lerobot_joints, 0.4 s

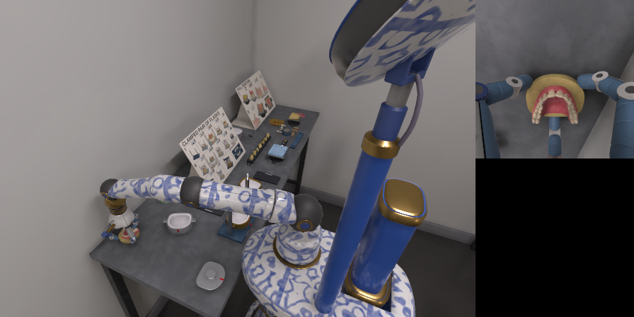R joints -20 78 -23 33 23 72 27, 696 153 12, 0 0 -100, 94 -35 0, 66, tips 0 -40 140, 36 20 140, -36 21 140. Torso joints 582. Base. Camera -11 609 902, 35 -74 -58, -90 -43 0
{"j1.pos": -19.7, "j2.pos": 77.5, "j3.pos": -22.7, "j4.pos": 33.1, "j5.pos": 23.5, "j6.pos": 71.7, "j7.pos": 27.2, "grip.pos": 47, "thumb_x.pos": 0.0, "thumb_y.pos": -40.3, "thumb_z.pos": 139.7, "index_x.pos": 35.6, "index_y.pos": 20.4, "index_z.pos": 139.7, "middle_x.pos": -36.2, "middle_y.pos": 21.1, "middle_z.pos": 140.2, "t1.pos": 582.1, "forward.pos": 0.0, "left.pos": 0.0, "turn_left.pos": 0.0}

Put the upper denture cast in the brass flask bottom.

{"j1.pos": -19.7, "j2.pos": 77.5, "j3.pos": -22.7, "j4.pos": 32.9, "j5.pos": 23.5, "j6.pos": 71.9, "j7.pos": 27.3, "grip.pos": 35, "thumb_x.pos": 0.0, "thumb_y.pos": -25.3, "thumb_z.pos": 138.6, "index_x.pos": 17.2, "index_y.pos": 10.0, "index_z.pos": 137.1, "middle_x.pos": -17.1, "middle_y.pos": 10.4, "middle_z.pos": 140.2, "t1.pos": 582.2, "forward.pos": -0.1, "left.pos": -0.1, "turn_left.pos": 0.0}
